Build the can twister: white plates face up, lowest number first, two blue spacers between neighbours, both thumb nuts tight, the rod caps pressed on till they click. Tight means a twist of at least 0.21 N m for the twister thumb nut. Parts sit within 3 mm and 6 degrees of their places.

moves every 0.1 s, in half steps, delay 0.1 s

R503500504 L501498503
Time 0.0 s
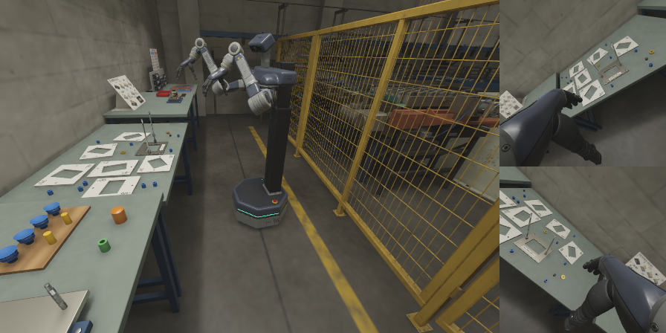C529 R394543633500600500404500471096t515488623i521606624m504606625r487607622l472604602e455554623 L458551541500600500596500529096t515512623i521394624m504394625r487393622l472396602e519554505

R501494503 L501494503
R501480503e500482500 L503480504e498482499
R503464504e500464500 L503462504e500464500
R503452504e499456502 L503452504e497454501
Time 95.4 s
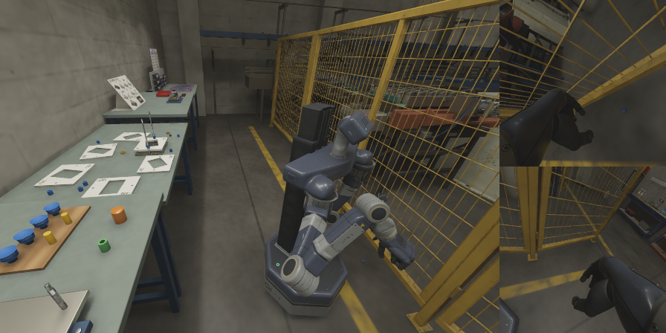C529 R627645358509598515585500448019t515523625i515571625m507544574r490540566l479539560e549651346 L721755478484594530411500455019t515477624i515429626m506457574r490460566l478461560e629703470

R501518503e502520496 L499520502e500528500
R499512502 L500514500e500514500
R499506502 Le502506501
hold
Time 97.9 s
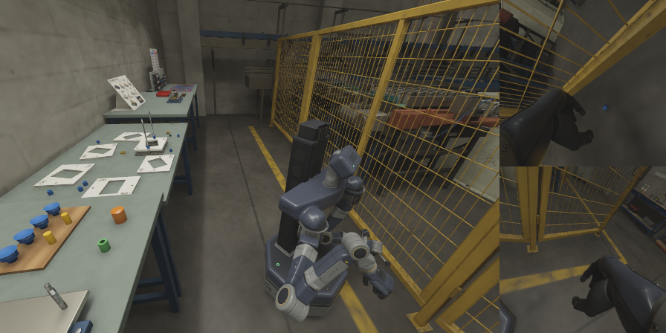C529 R627686358509598515585500448019t515523625i515571625m507544574r490540566l479539560e549692346 L721796478484594530411500455019t515477624i515429626m506457574r490460566l478461560e629743470

R499538502e500540500 L500538500e500540500
R499532502e501534498 L499534502e500540500
R499524502e503526495 L499526502e500538500
R499512502 L500514500e500524500
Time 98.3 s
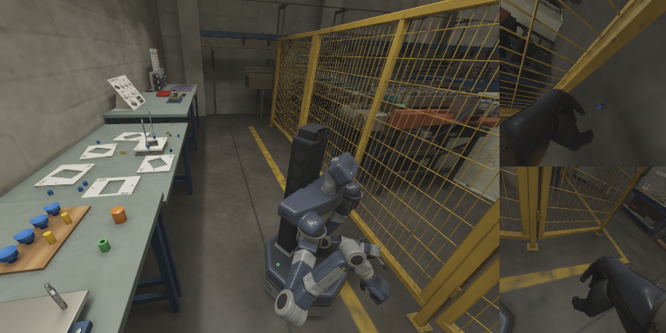C529 R627695358509598515585500448019t515523625i515571625m507544574r490540566l479539560e549701346 L721805478484594530411500455019t515477624i515429626m506457574r490460566l478461560e629752470

hold
hold
hold
hold
hold
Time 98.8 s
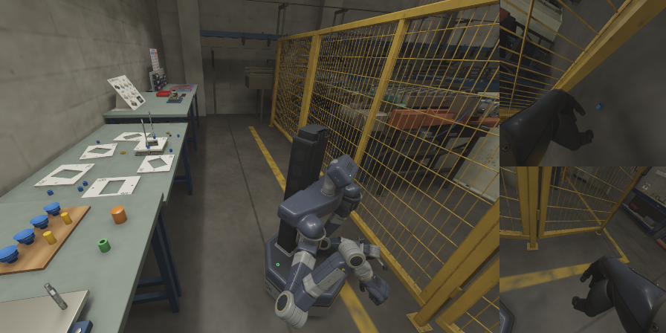C529 R627696358509598515585500448019t515523625i515571625m507544574r490540566l479539560e549702345 L721806478484594530411500455019t515477624i515429626m506457574r490460566l478461560e629755470

L507512514504498502500
L513526528505498503500
L520538538507496503500
L522544543510496507500
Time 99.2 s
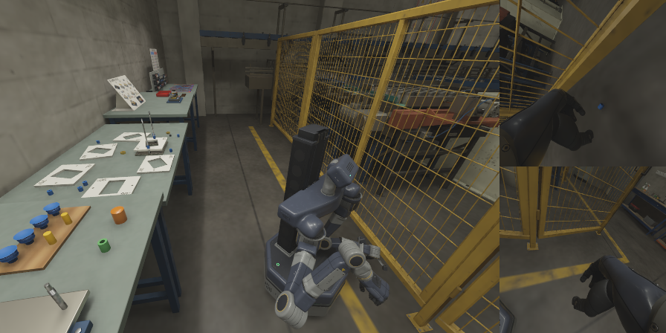C529 R627696358509598515585500448019t515523625i515571625m507544574r490540566l479539560e549702345 L723809482483593533411500454019t515477624i515429626m506457574r490460566l478461560e631756471

L523546546510496507500
L524546544511496505500
L524546542511496505500
L524546538509496504500
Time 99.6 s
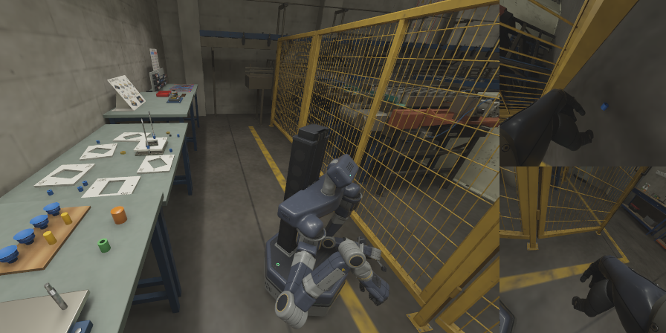C529 R627696358509598515585500448019t515523625i515571625m507544574r490540566l479539560e549702345 L728820492477589540413500451019t515477624i515429626m506457574r490460566l478461560e640760477

L524544529505498503500
L525540518
L523534508500500500500
L518528504
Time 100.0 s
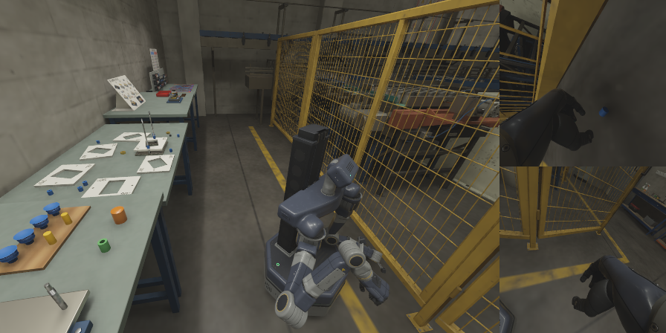C529 R627696358509598515585500448019t515523625i515571625m507544574r490540566l479539560e549702345 L733829498474587543414500449019t515477624i515429626m506457574r490460566l478461560e650761485

L511516501
L504506500
hold
hold
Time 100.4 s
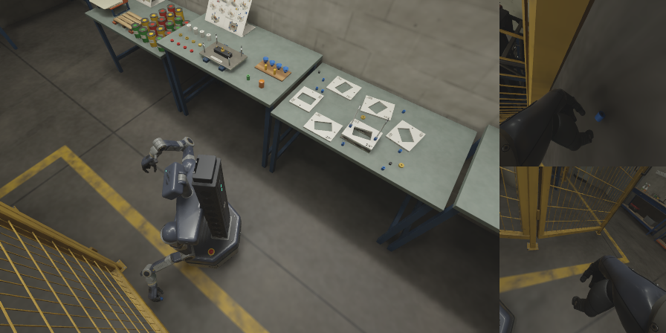C557 R336875481503598483401500485019t515523625i515571625m507544574r490540566l479539560e387881541 L344999304547587484533500594019t515477624i515429626m506457574r490460566l478461560e399940362

L500500500
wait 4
L498500501
hold
hold
hold
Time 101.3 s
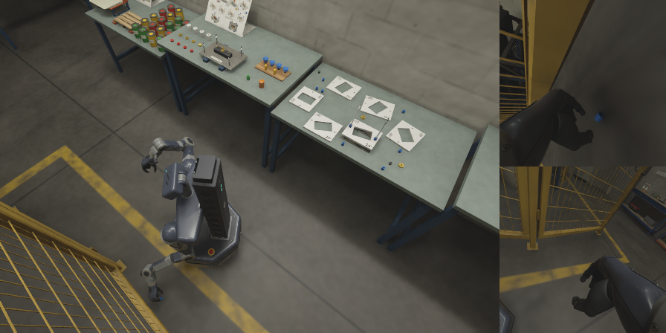C557 R336875481503598483401500485019t515523625i515571625m507544574r490540566l479539560e387881541 L343999305547587484533500594019t515477624i515429626m506457574r490460566l478461560e399940362

L499512494500502500500
L498524490500506500500
L497530488500506500500
L498528490500504500500
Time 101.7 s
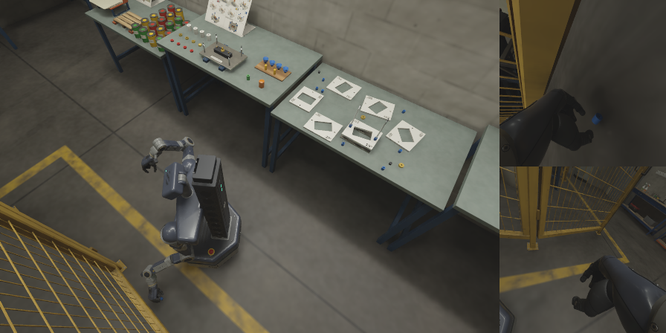C557 R336875481503598483401500485019t515523625i515571625m507544574r490540566l479539560e387881541 L343999303547587482535500594019t515477624i515429626m506457574r490460566l478461560e399940360

L497526495500504500500
L499522498
L500518500e496498482
L500514500
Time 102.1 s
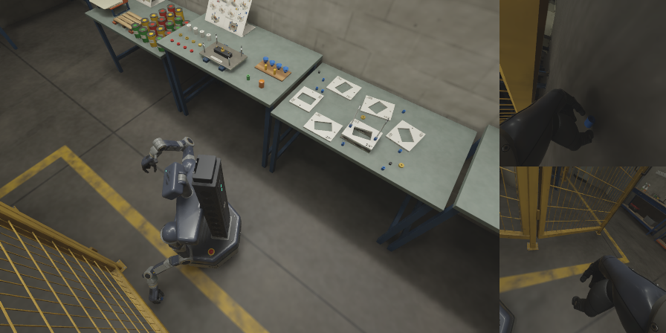C557 R336875481503598483401500485019t515523625i515571625m507544574r490540566l479539560e387881541 L343999302547586481537500593019t515477624i515429626m506457574r490460566l478461560e397939356

L502510499
L500506500
hold
hold
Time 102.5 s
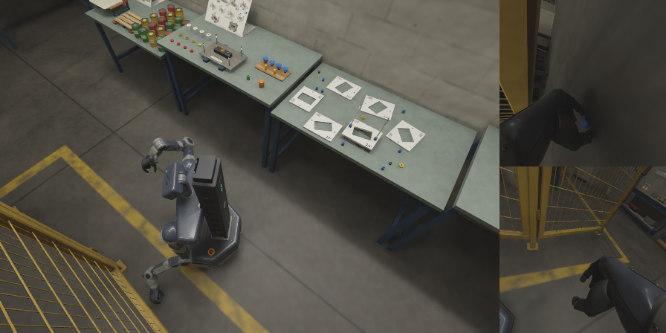C557 R336875481503598483401500485019t515523625i515571625m507544574r490540566l479539560e387881541 L343999302547586481537500593019t515477624i515430626m506457574r490460566l478461560e396939354

L497500503t500495500i500506500
L494498507
Lt500495500i500507500
Lt500496500i501507500
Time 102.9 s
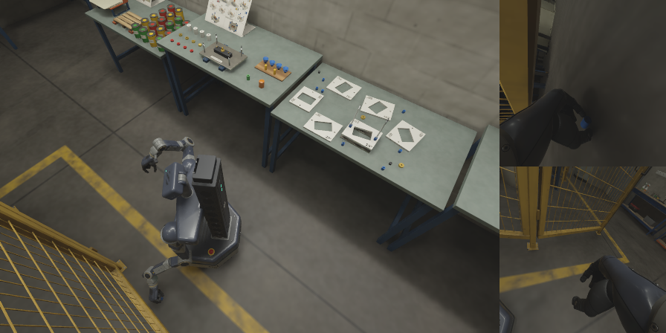C557 R336875481503598483401500485019t515523625i515571625m507544574r490540566l479539560e387881541 L342999303547586481537500593014t515474624i515433626m506457574r490460566l478461560e396939354

Lt500496500i501507500
Lt500496500i501507500
Lt500496500i501507500
Lt501497499i501506498
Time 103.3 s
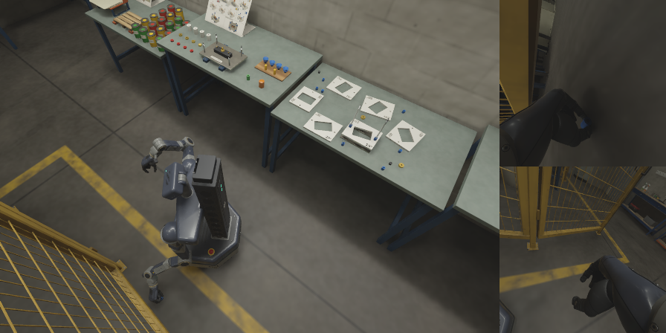C557 R336875481503598483401500485019t515523625i515571625m507544574r490540566l479539560e387881541 L342999303547586481537500593006t515470625i516440627m506457574r490460566l478461560e396939354

Lt501493497i501509496m500500497r500500497l501500497
Li501508496
Lt501489498i501508498m500500497r500500497
Lt501490498m500500497r500500497l500500498
